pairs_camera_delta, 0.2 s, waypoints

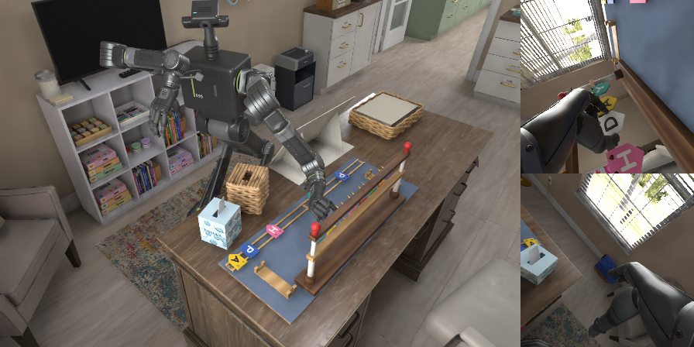R -317 -168 1331, 1 78 62, -43 57 -70, 96, tips 15 -12 123, 21 106 124, 4 106 125, -13 107 122, -28 104 102. L 251 158 1281, 68 68 -26, 68 -47 57, 27, tips 16 -17 124, 15 -73 125, 7 -45 63, -10 -43 56, -22 -42 51. Base. Camera 1838, -1 -78 -62

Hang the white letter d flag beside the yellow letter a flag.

R: position x=+1 y=-1 z=+0 rotation rx=+0.0 ry=+0.0 rz=+0.0 | L: position x=+3 y=+2 z=-1 rotation rx=-0.4 ry=+0.1 rz=-0.5 grip=-15 thumb thumb_x=+1 thumb_y=-12 thumb_z=-2 index index_x=+1 index_y=+10 index_z=-2 middle middle_x=+0 middle_y=+0 middle_z=+0 ring ring_x=+0 ring_y=+0 ring_z=+0 little little_x=+1 little_y=+0 little_z=+0 | base forward=+0 left=+0 turn_left=+0.0
